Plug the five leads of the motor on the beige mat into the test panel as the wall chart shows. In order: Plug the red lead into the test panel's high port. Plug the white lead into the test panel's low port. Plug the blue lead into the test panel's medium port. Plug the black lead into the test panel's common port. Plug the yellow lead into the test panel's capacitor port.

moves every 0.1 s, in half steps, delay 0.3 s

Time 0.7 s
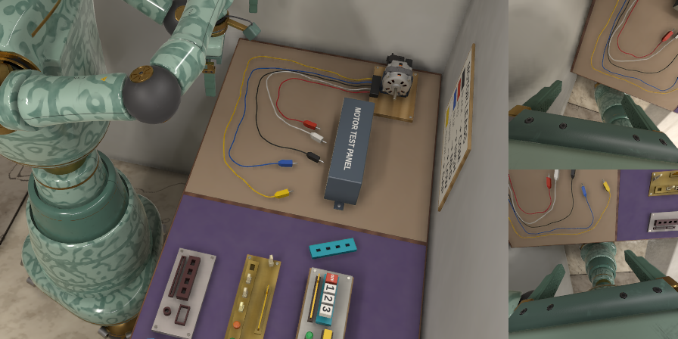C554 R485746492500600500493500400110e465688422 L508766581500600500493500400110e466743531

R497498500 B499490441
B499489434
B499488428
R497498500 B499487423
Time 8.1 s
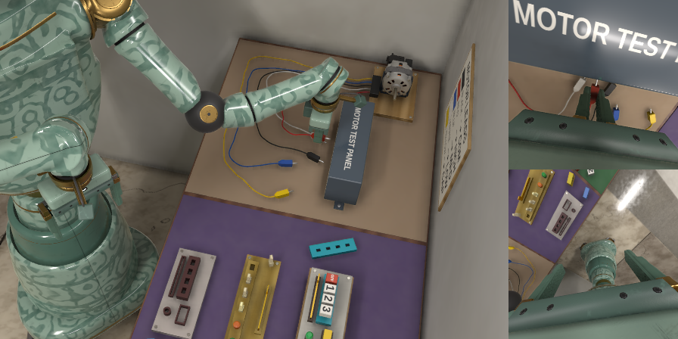C554 R432746400500600501420500440110e367688370 L549813501500600500476500403012e481762479

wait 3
L501500501500498500500
L504500501
L507498499
L510498498
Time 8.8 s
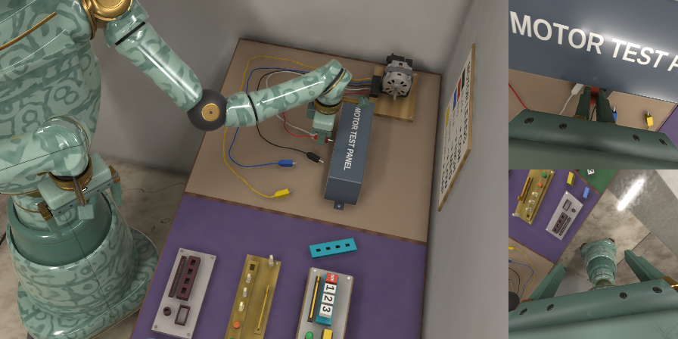C554 R432746401500600501420500440110e367688370 L551813500500600500476500403012e482761479

L511500497
hold
L503498500
hold
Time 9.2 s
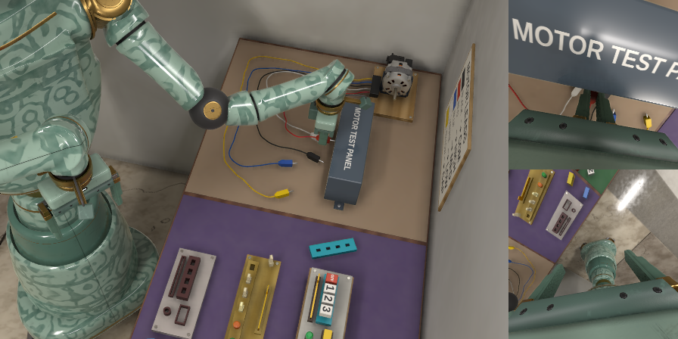C554 R432746401500600500420500440110e367688370 L552814500500600500477500403012e483760480

hold
L511498497499500499500
L521498496499500496500
L525498494
L525498494499500496500
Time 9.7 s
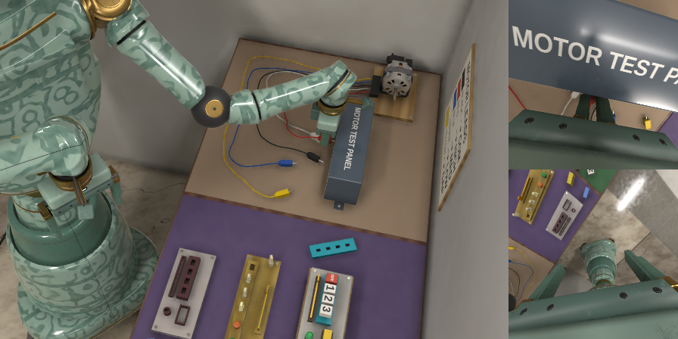C554 R432746401500600501420500440110e367688370 L553814500500600500477500403012e484760481

L525498494
hold
hold
hold
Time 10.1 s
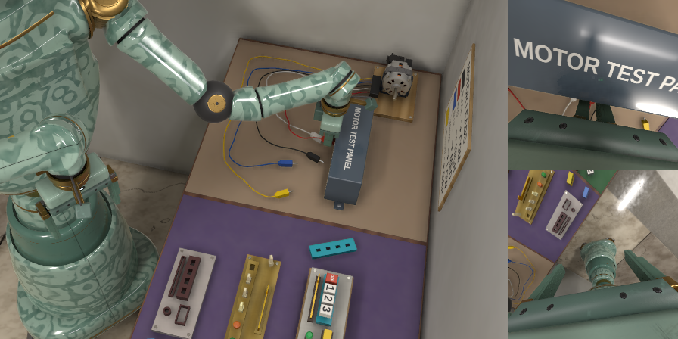C554 R431745401500600500420501440110e367688370 L555814499500600500477500403012e486758483

L510498498499500496500
L499498501500500497500
L496498501
hold
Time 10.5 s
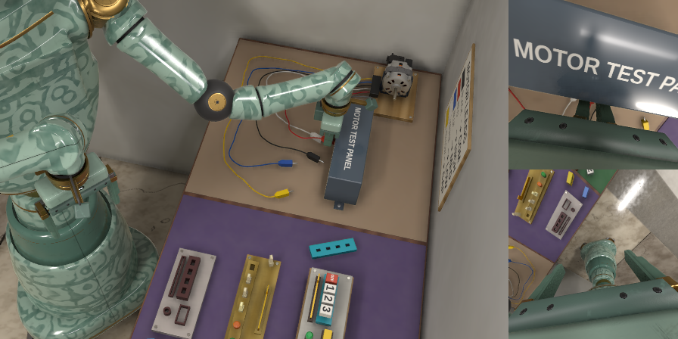C554 R431745401500600500420501440110e367688370 L555814499499600500477500403012e487758483

hold
hold
L497498500500500500510
hold
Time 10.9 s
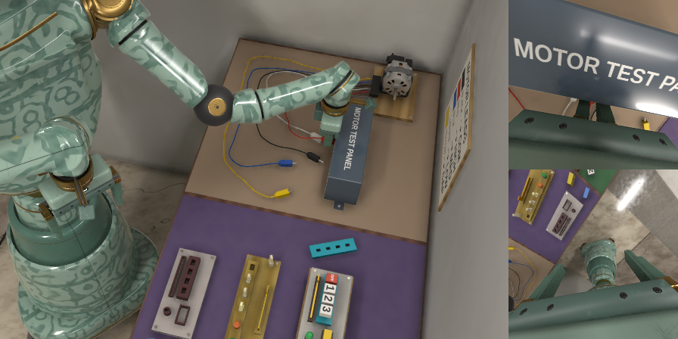C554 R432746400500600501420500440110e367688370 L555814499500600500477500403012e485759481

L497498500
hold
L500496500
L496480501500506500500
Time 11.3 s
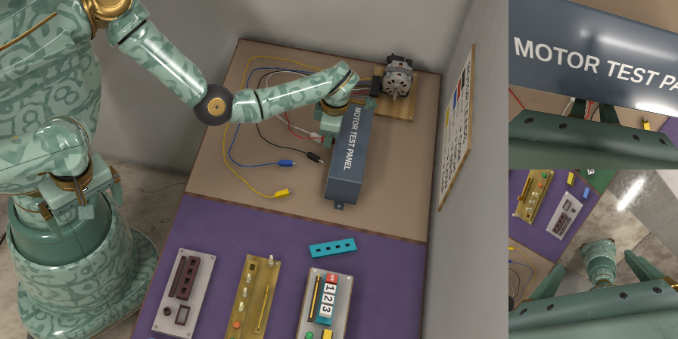C554 R432746400500600501420500440110e367688370 L555814499501600500477500403022e485759481

L492464506500512500500
L485466519499520501500e497504500
L480478531499528501500
L479494538500530500500
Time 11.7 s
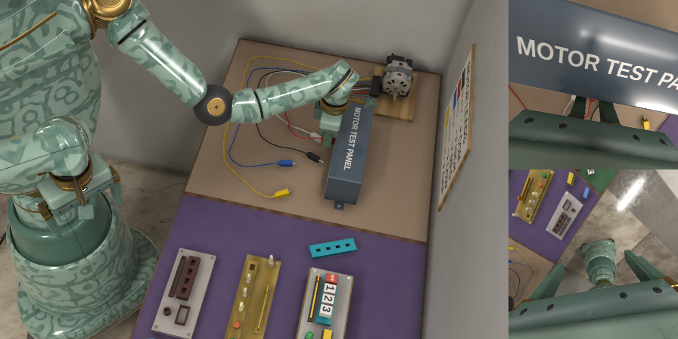C554 R432746401500600501420500440110e367688370 L555812500501600500476500403022e485759481

L481506537501530501500
L486522528501530501500
L490534521500528500500
L494534511500520500500
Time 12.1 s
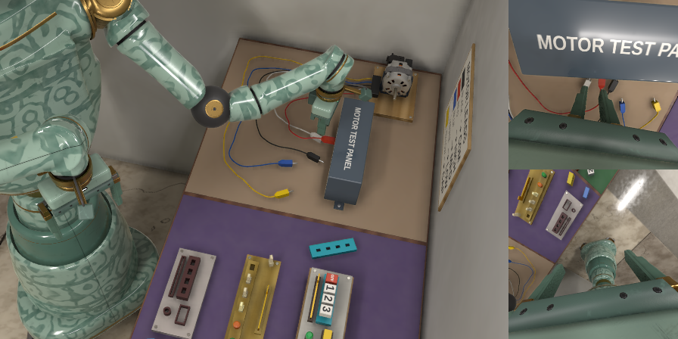C554 R432746401500600501420500440110e367688370 L551807505501600499458500409022e484760481

L497526503500510500500
L499514501
hold
hold
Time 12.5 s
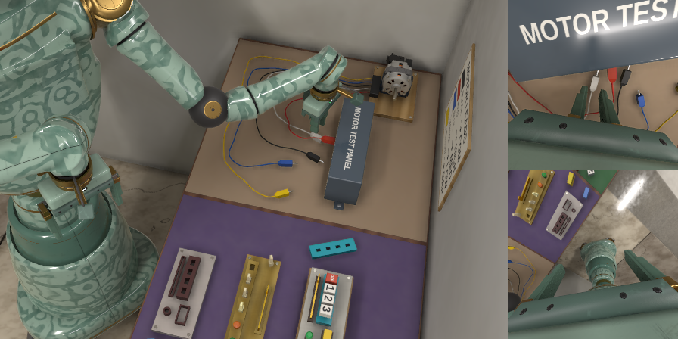C554 R432746401500600500420500440110e367688370 L549813510500600500441500419022e482764484

hold
hold
L500518497
L500538494500498500500
L500540497
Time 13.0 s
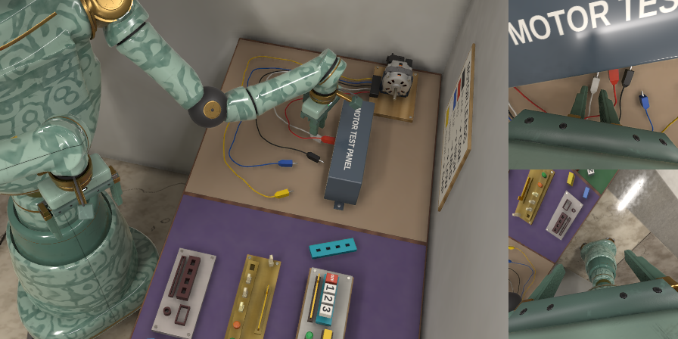C554 R432746401500600500420500440110e367688370 L549815510500600500440500420022e482764484

L500532500
L500516500
L500504500
L500502500500500500478
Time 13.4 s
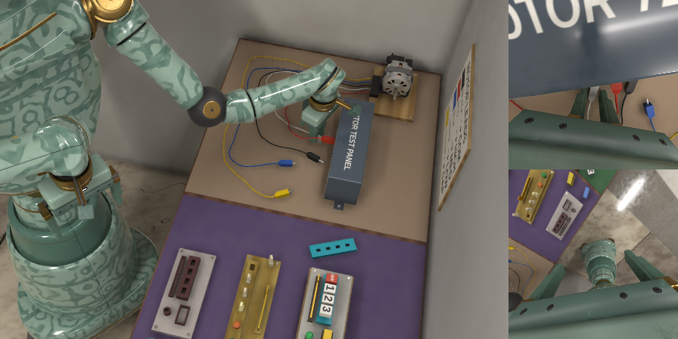C554 R432746401500600501420500440110e367688370 L549822509500600500441500419022e481765485

hold
hold
hold
hold
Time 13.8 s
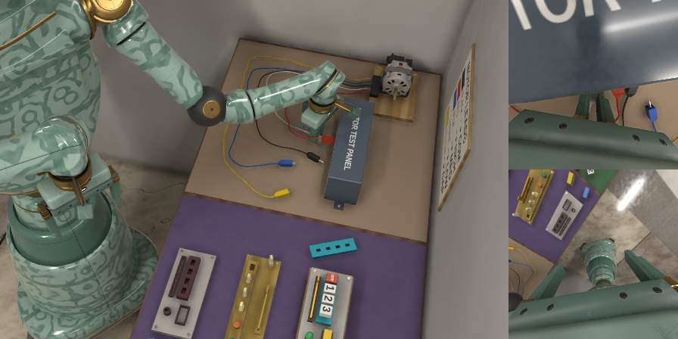C554 R432746400500600501420500440110e367688370 L549823509500600500441500419012e481766486

hold
L501480507500490500500
L503460514500478500500
L506454520500470500500
L506460525500466500500
L509472537500466500500
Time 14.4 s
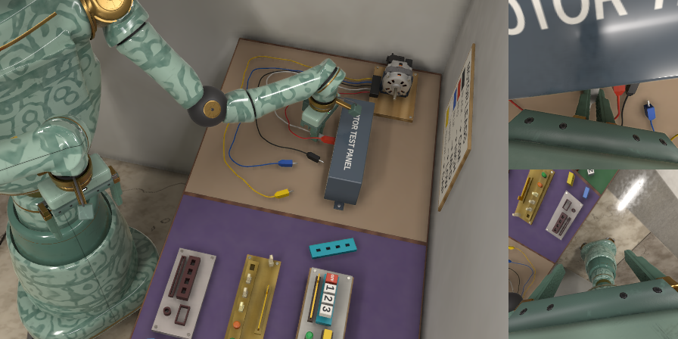C554 R432746401500600501420500440110e367688370 L549821510500600500445500416012e481765486

L512486542500468500500
L517496534500476500500
L520498520500484500500
L516498507501492499500
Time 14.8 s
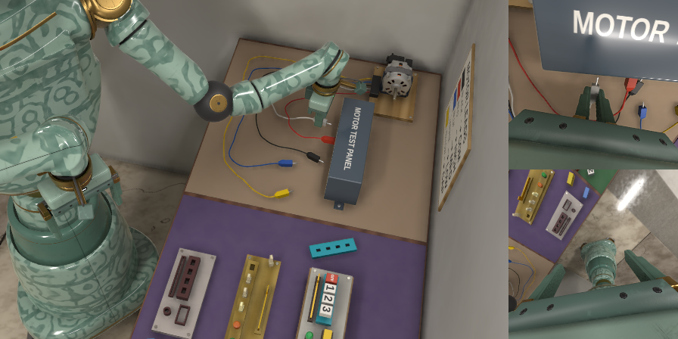C554 R432746400500600501420500440110e367688370 L551814516500600500467500406012e485762487

L510498501
L504500499
hold
hold
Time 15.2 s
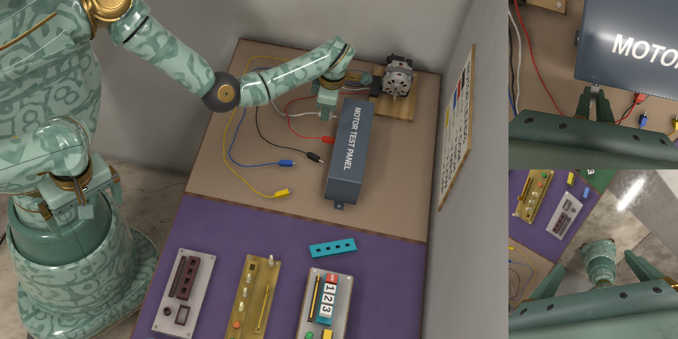C554 R432746401500600500420500440110e367688370 L555814520500600500477500403012e489760491

L503500500
L507500499
L511498497
L514498497
hold
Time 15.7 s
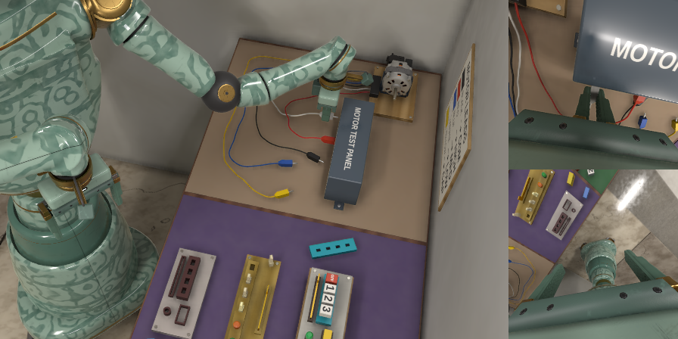C554 R432746401500600501420500440110e367688370 L555814520500600500477500403012e489759492

hold
hold
L511498497499500499500
L523498494497500497500
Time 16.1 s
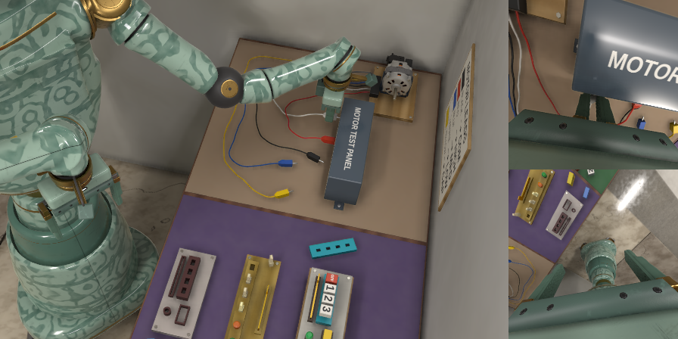C554 R432746401500600500420500440110e367688370 L558814519500600500477500403012e491758493

L528498494
L528498494499500496500
L527498496
L527498496
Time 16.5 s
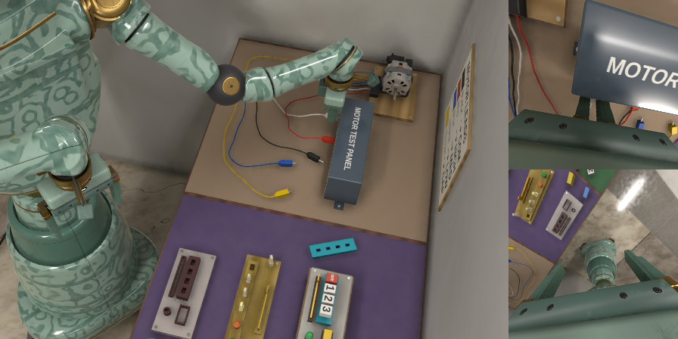C554 R432746401500600500420500440110e367688370 L559814519500600500477500403012e492756494

hold
hold
L511500500500500494500
L499500501500500497500
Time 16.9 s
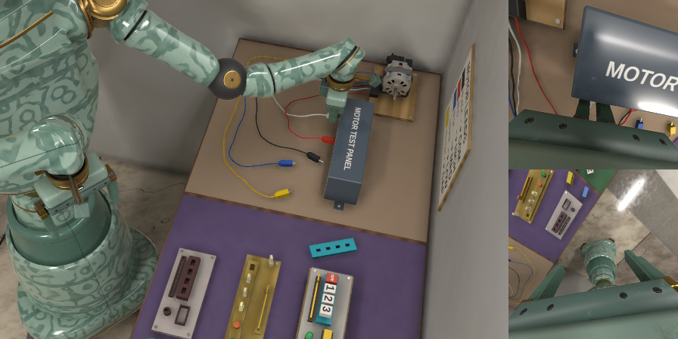C554 R431745401500600500420501439110e367688370 L560814519499600500477499403012e493755496

L497500500
hold
L499498499
hold
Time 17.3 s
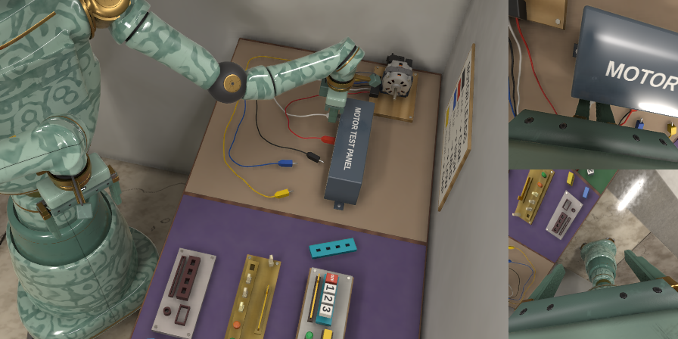C554 R432746401500600500420500440110e367688370 L560814519499600500477500403012e492756494

hold
hold
hold
L497498500500500500517
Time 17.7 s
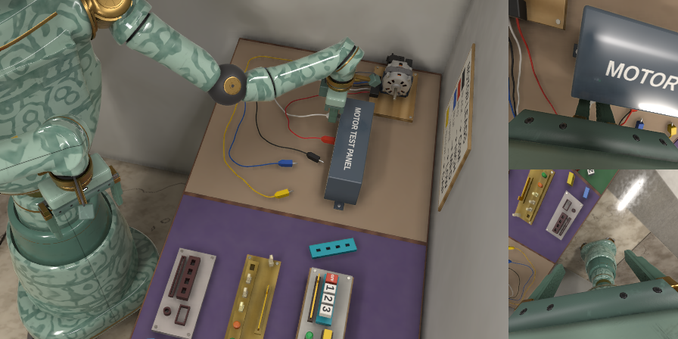C554 R432746401500600500420500440110e367688370 L560814519500600500477500403012e492756494

hold
hold
hold
L497488500
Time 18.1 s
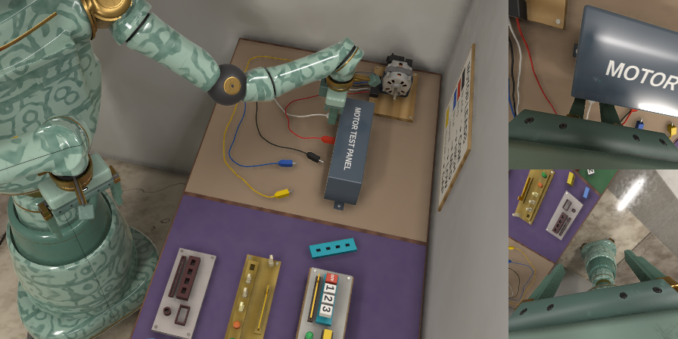C554 R432746401500600500420500440110e367688370 L559814519500600500477500403029e492756494

L493468499500498500500e497502494
L480460486500496500500
L459472465500492500500
L444488443500490500500
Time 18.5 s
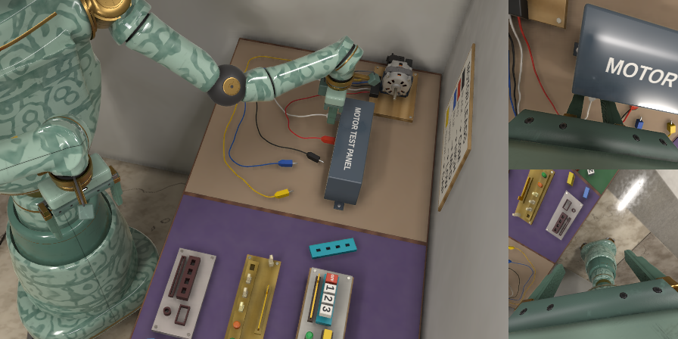C554 R432746401500600500420500440110e367688370 L559812519500600500477500403029e492756493

L436496431500488500500
L433500428500484503500
L431502430500484503500
L433502431500484503500
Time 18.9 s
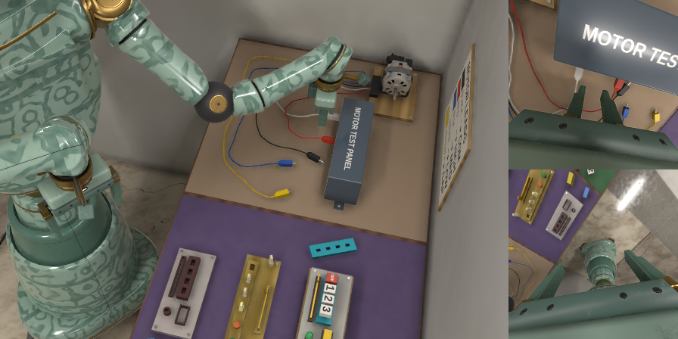C554 R432746401500600501420500440110e367688370 L550807510501600500483500401029e485760484

L434504433501486501500
L444514443501488501500
L460532458499490501500
L477540475499494501500
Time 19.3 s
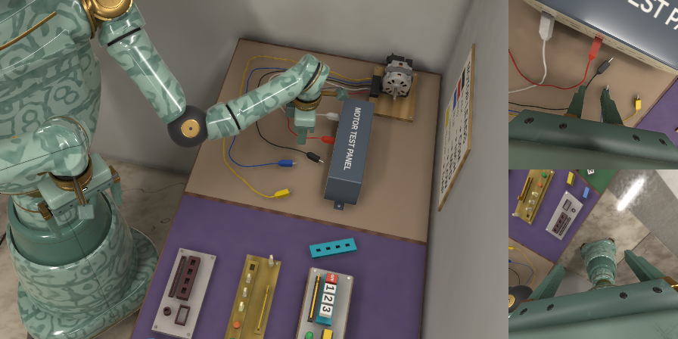C554 R432746401500600501420500440110e367688370 L536807495501600500495500400029e472764469

L489536492
L496522499
hold
hold
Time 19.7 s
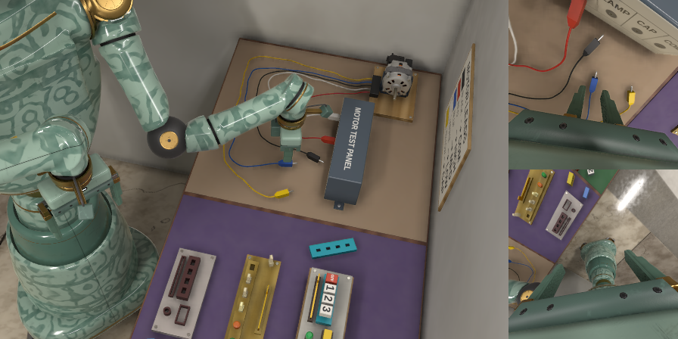C554 R432746401500600500420500440110e367688370 L528813487500600500501500400029e461767465

L500500500
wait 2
L500518503
L501536504500502500500
L503540503500504500500
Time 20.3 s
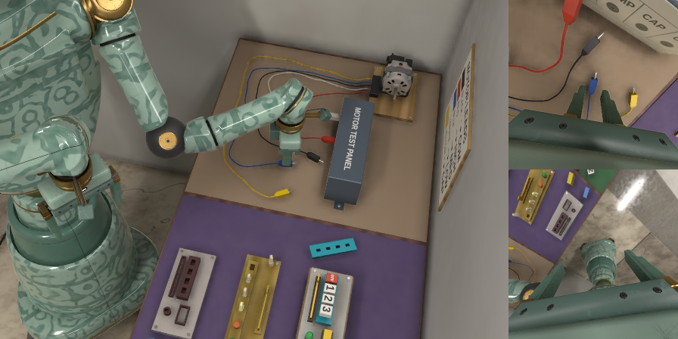C554 R432746401500600501420500440110e367688370 L528815487500600500501500400029e460769465

L503532503
L500518503
hold
L499504501500500500471
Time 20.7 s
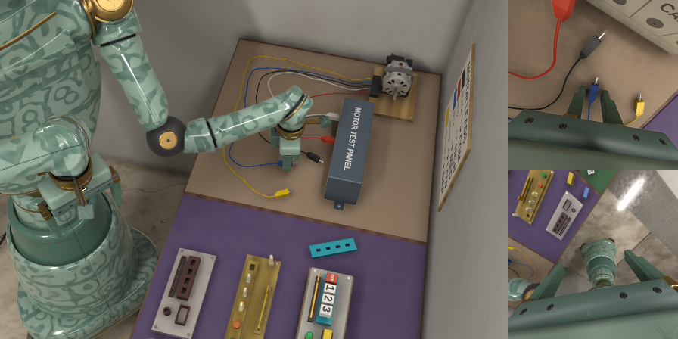C554 R432746401500600501420500440110e367688370 L529822487499600500499500400029e460771468

hold
hold
L499504499
hold
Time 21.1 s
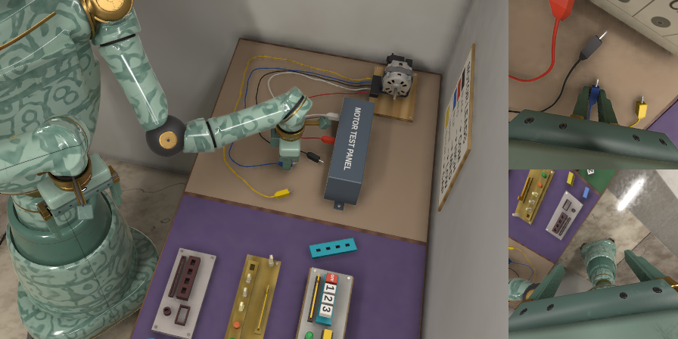C554 R432746400500600501420500440110e367688370 L529823488500600499499499400012e460771469

hold
L503480503500502500500
L509456508500504500500
L517436520500508500500
L526432531500512500500
L541450549500514500500e555482524
